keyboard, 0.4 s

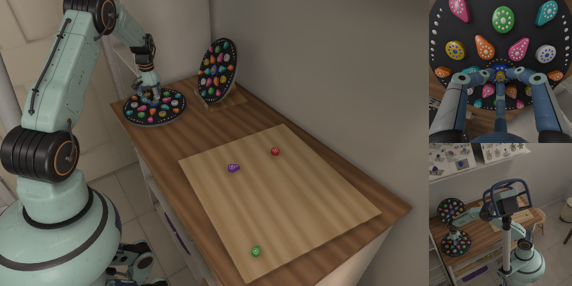R -295 681 1073, 0 100 1, -55 -1 84, 24, tips 0 -20 146, 17 10 146, -17 10 146. Base. Camera 721, -3 66 75, 100 5 0

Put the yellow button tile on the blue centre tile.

> d5 r34 s25 z36 thumb 0 -18 1 index 15 9 1 middle -15 9 1
